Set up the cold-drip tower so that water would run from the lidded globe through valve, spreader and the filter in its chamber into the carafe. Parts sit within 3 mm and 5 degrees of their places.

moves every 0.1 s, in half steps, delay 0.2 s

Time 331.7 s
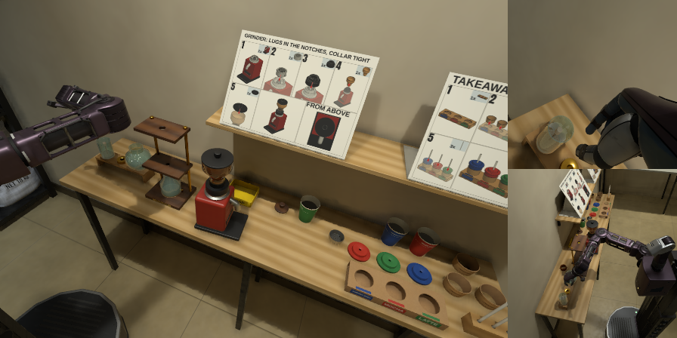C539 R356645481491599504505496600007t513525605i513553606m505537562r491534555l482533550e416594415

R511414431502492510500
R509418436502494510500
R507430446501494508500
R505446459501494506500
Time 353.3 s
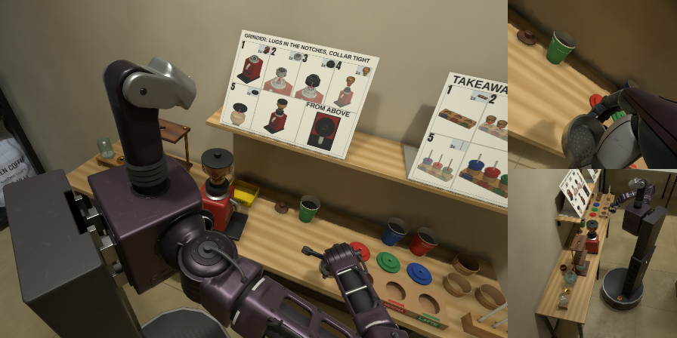C539 R571668354500600500557500582053t512506605i520572606m505572605r491535547l482535543e552604271

B472552500
B470554500
B468557500
B467560500
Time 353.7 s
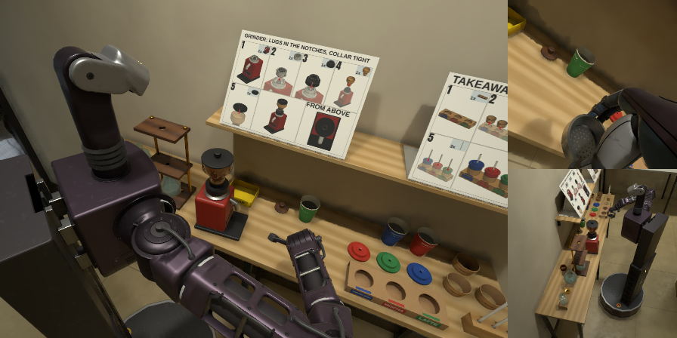C539 R549668363500600500557500582053t512506605i520572606m505572605r491535547l482535543e529604280

B466563499
B465564499
B464565500
B463567500
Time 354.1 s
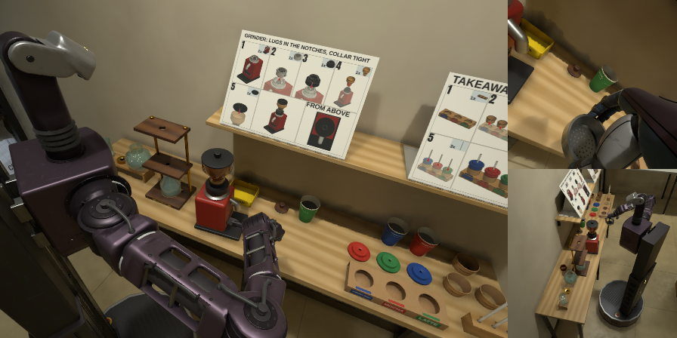C539 R519668375500600500557500582053t512506605i520572606m505572605r491535547l482535543e502604291

B463568500
B463566500
B463567500
B464565499
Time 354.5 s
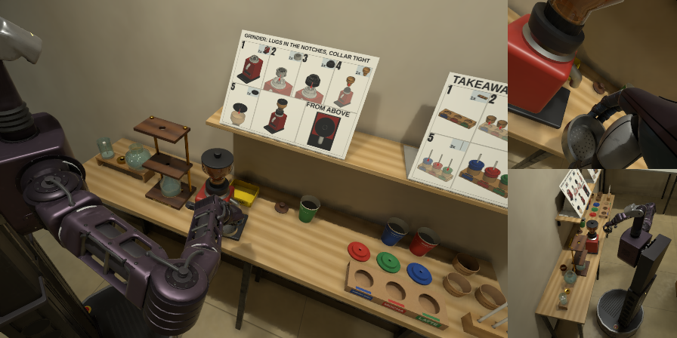C539 R492668385500600500557500582053t512506605i520572606m505572605r491535547l482535543e472604303

B465565499
B465564500
Rt502514499i500492499m500494500r500501499 B466561500
B467559500
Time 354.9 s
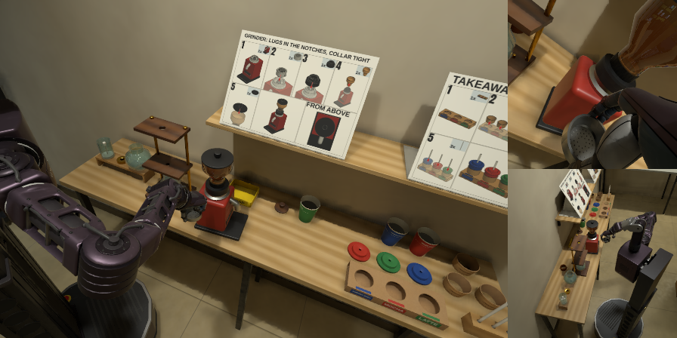C539 R463668397500600501557500582053t512506605i520572606m505572605r491535547l482535543e443604315

B469557499
B470555500
B472551500
B474547500
